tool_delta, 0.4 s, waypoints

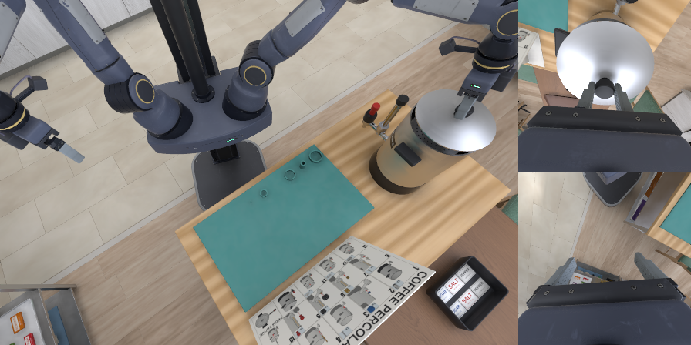R -513 530 304, 0 100 0, 91 0 -41, 110. L 486 517 392, 19 97 -18, 67 0 75, 35. Base. Camera 872, -3 91 40, 100 3 0

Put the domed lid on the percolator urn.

R500499501 L501498500500500500465
